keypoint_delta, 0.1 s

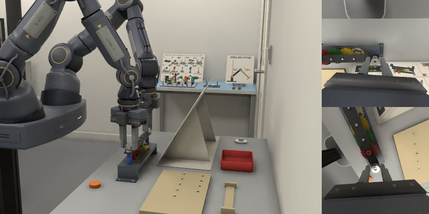R -99 366 1144, 0 100 0, 86 0 -50, 31. L -49 365 1363, 0 100 1, 31 -1 95, 31. Base. Camera 1257, 0 21 98, 100 -1 0

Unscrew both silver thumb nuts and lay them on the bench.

R500499500511501488491501510 L500500500492500487509499511 B500500500
